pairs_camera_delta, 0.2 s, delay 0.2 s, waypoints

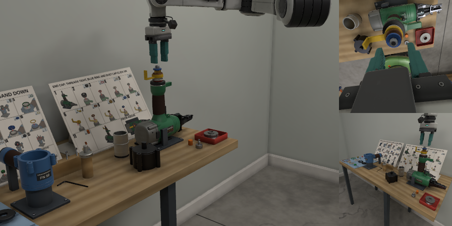R -38 -203 1491, 3 96 28, 66 -23 72, 46. Camera 555, -3 -96 -28

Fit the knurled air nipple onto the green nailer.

position x=+34 y=+3 z=-16 rotation rx=-0.1 ry=+0.8 rz=+0.0
